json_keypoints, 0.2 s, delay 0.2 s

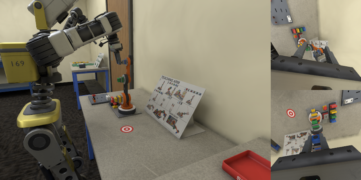R 431 148 1117, 20 0 -98, -1 100 0, 25. L 343 311 1264, 64 0 -77, 73 -33 61, 60. Base. Camera 114 -857 1242, 38 88 -29, 92 -40 -1
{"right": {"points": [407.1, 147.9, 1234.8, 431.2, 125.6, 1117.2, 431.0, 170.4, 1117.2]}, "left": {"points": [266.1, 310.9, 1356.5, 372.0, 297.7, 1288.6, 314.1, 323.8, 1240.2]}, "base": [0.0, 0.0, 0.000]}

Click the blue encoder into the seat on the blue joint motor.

{"right": {"points": [417.1, 148.2, 1234.8, 441.3, 130.6, 1117.3, 441.1, 165.8, 1117.2]}, "left": {"points": [266.1, 311.1, 1356.3, 372.0, 297.8, 1288.4, 314.1, 324.0, 1240.0]}, "base": [-0.1, 0.0, 0.000]}
